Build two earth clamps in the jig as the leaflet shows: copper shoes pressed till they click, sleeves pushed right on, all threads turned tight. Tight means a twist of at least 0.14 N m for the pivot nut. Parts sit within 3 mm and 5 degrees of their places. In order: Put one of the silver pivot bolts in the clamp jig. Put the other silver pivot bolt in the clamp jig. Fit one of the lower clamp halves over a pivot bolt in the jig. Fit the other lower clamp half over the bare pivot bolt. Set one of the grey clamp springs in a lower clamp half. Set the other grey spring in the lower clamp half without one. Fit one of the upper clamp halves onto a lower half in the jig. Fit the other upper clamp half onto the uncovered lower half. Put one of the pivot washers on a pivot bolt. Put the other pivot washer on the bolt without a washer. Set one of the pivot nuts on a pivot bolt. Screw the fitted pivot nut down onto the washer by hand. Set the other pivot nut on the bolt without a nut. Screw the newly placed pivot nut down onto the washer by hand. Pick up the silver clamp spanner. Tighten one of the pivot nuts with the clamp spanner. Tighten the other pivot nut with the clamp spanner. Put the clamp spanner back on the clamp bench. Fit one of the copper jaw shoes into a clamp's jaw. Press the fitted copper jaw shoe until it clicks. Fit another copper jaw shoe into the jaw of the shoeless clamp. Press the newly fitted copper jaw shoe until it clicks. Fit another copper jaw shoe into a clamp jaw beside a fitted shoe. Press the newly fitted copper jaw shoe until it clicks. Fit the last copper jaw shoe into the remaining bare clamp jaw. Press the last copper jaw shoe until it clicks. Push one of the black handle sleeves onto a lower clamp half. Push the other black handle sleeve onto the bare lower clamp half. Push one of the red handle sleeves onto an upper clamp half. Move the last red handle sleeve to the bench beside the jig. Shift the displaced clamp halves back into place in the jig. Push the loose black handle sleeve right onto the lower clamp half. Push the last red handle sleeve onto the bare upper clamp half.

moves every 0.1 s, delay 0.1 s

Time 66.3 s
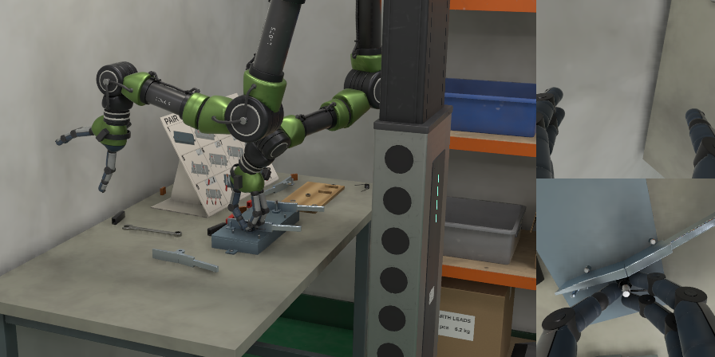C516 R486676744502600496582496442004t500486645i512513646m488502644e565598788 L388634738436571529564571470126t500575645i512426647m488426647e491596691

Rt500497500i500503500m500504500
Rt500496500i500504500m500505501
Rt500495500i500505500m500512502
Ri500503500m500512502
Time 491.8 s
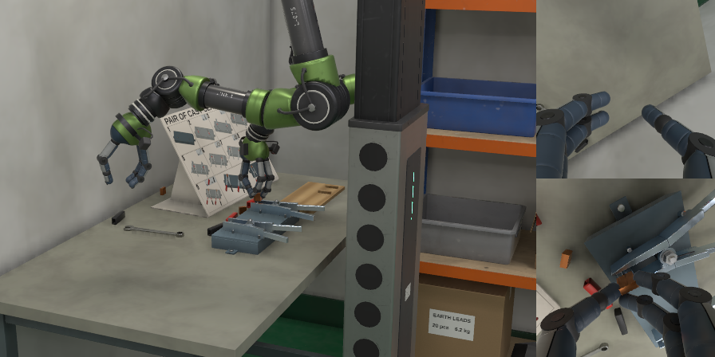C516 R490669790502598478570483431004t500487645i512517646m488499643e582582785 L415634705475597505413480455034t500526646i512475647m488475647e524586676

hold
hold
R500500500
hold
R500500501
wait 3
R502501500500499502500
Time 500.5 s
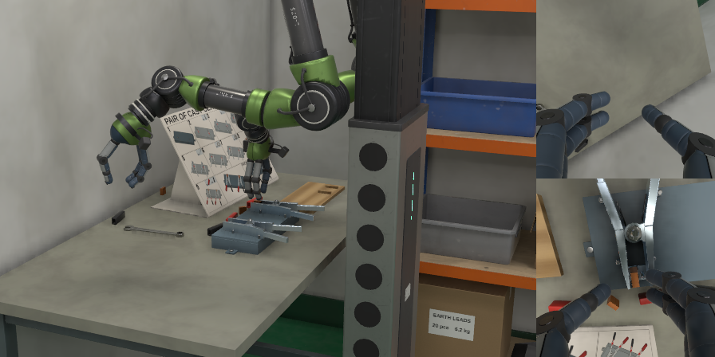C516 R493668792500600498456498410034t500475646i512527648m488527647e567588792 L415634705475597505413480454034t500526646i512475647m488475647e524586676

hold
R500500498
hold
hold
hold
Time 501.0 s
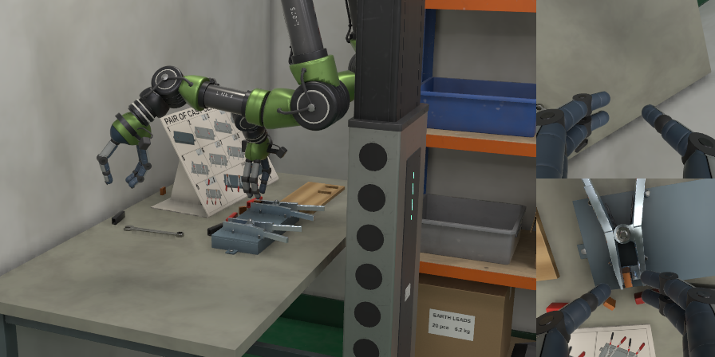C516 R493668791500600498455498411032t500475646i512524647m488524647e566588792 L415634705475597505413480455034t500526646i512475647m488475647e524586676

R499497502499502500500
R496495506498506499500
R488495517495516497500
R480499527491525494500
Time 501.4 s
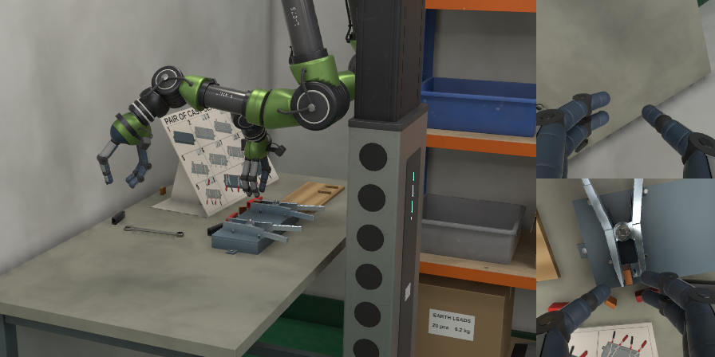C516 R491667793501600496449497414032t500475646i512524647m488524647e564588790 L415634705475597505413480455034t500526646i512475647m488475647e524586676

R475506534490531492500
R475513534490530492500
R482516525493522494500
R490516515496513496500
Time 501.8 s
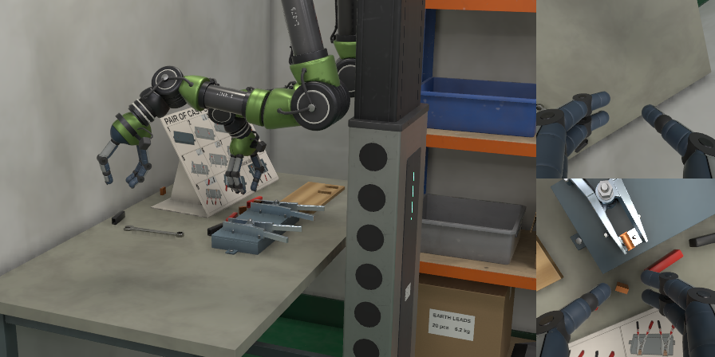C516 R483671804506598482421493438032t500475646i512524647m488524647e548590787 L415635705475597505413480455034t500526646i512475647m488475647e524586676

hold
R501505501
hold
hold
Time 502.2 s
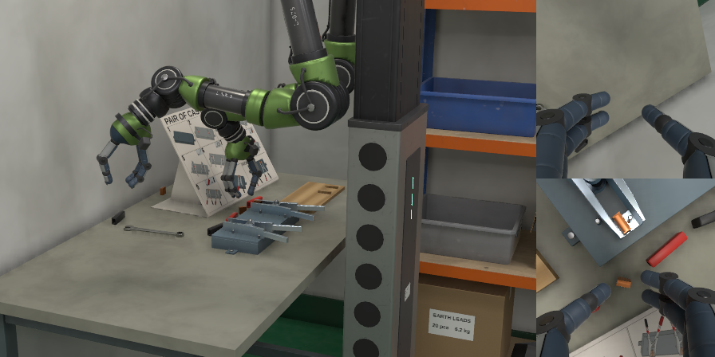C516 R482673805506598481420494441032t500475646i512524647m488524647e545590787 L415634705475597505413480455034t500526646i512475647m488475647e524586676

hold
hold
R500505500
R501511500
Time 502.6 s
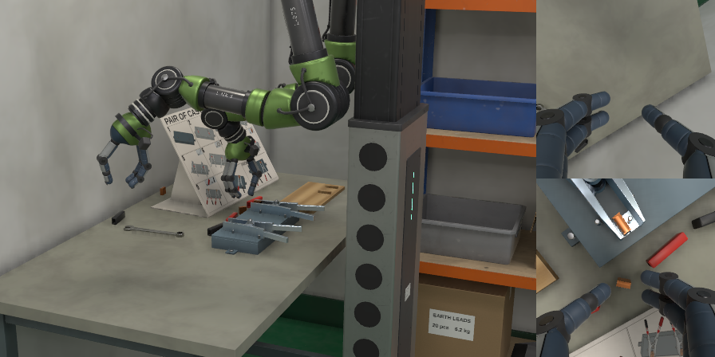C516 R482674805507598481420494441032t500475646i512524647m488524647e545590787 L415635705475597505413480455034t500526646i512475647m488475647e524586676

R501516500
R501519500
R501519500
R501518500
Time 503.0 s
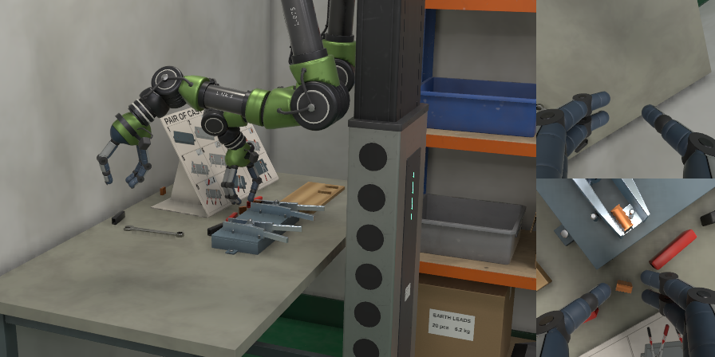C516 R482679805507598481420494441032t500475646i512524647m488524647e542590788 L415634705475597505413480455034t500526646i512475647m488475647e524586676

R501513500
R501509500
R501505500
hold
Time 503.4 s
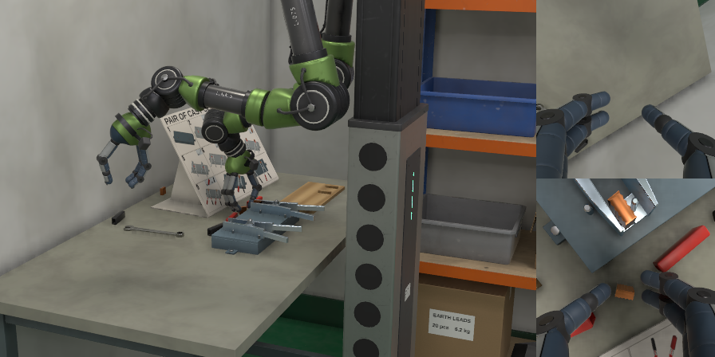C516 R482683805507598481420494441032t500475646i512524647m488524647e541590788 L415634705475597505413480455034t500526646i512475647m488475647e524586676

hold
Rt500504500i500496500m500496500
Rt500505500i500495500m500495500
Rt500505500i500495500m500495500
Rt500505500i500495500m500495500
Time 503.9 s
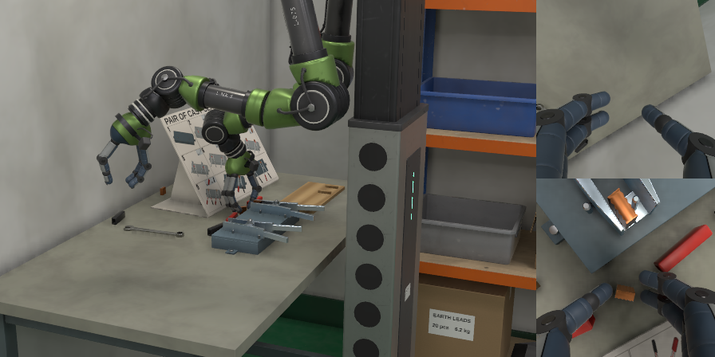C516 R482683805506598481420494441025t500479646i512521647m488521647e541590788 L415635705475597505413480455034t500526646i512475647m488475647e524586676

Rt500505500i500495500m500495500
Rt500505500i500495500m500495500
Rt500505500i500495500m500495500
Rt500500499i500495500m500499500
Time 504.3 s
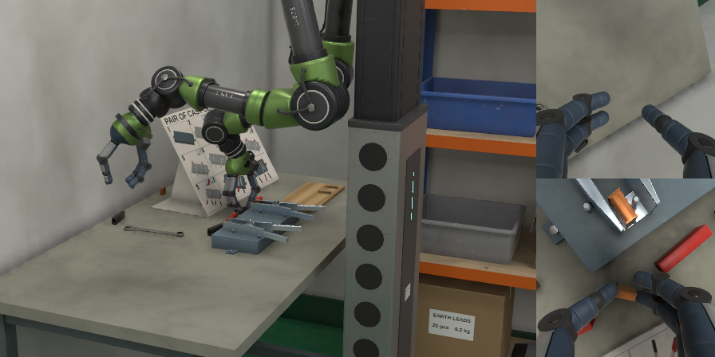C516 R482683805506598481420494441015t500484646i512515647m488517647e541590788 L415635705475597505413480455034t500526646i512475647m488475647e524586676

Ri500495500
Rt500500499i500495500m500500499
Ri500495500
Rt500500501i500495500
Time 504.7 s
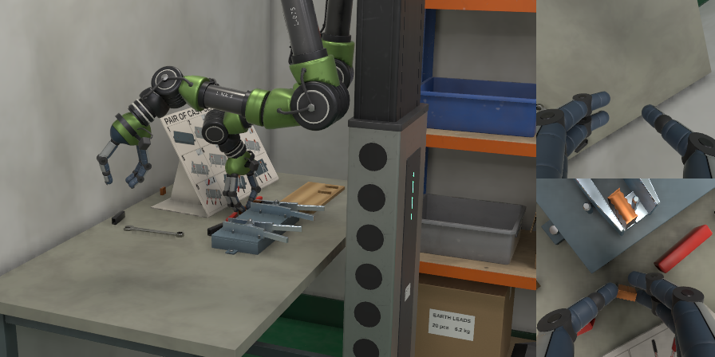C516 R482683805506598481420494441013t500483645i512510647m488517647e541590788 L415635705475597505413480455034t500526646i512475647m488475647e524586676

Rt500501500i500499500m500498500
Rt500505498i500497498m500495498
Rt500510496i500494497m500491497
Rt500512495i500492496m500489496
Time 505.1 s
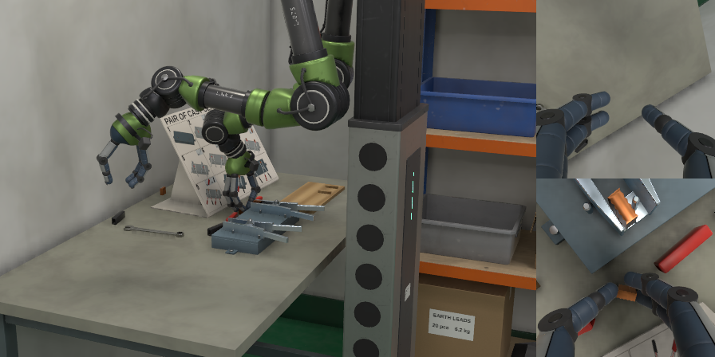C516 R482683805507598481420494441009t500484645i512506646m488516647e541590788 L415635705475597505413480455034t500526646i512475647m488475647e524586676

R501499499t500510496
R501497499m500488496
R501493499m500487495
R501488500
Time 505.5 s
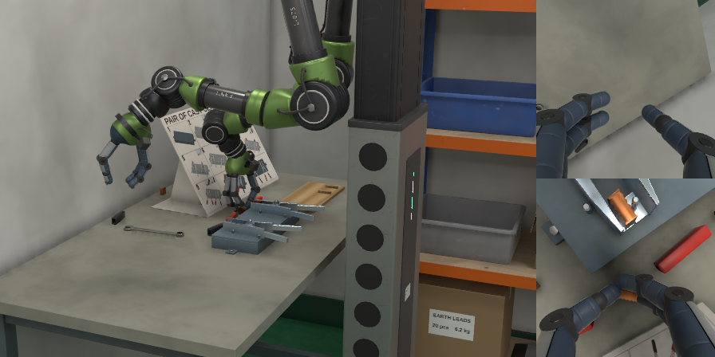C516 R482683805506598481420494441004t500487644i512499643m488517647e541590788 L415635705475597505413480455034t500526646i512475647m488475647e524586676

R501484500m500486495
R501482500
R501484500
R501489500
